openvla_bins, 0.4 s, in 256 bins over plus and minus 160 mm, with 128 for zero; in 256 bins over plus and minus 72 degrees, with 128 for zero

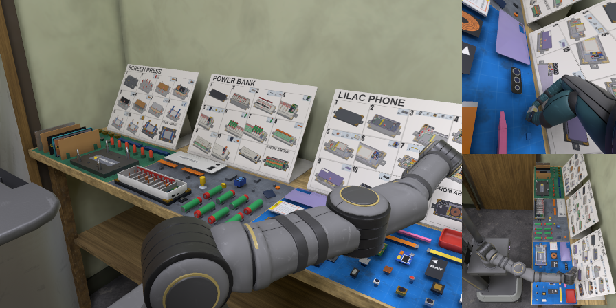R 388 148 909, 2 93 37, -19 -36 91, 4, tips 13 26 105, 13 49 106, 5 37 61. Base. Camera 494, -2 -93 -37

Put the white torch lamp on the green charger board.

128 119 125 128 128 128 1 129 130 127 129 126 128 128 128 127 128 128 128
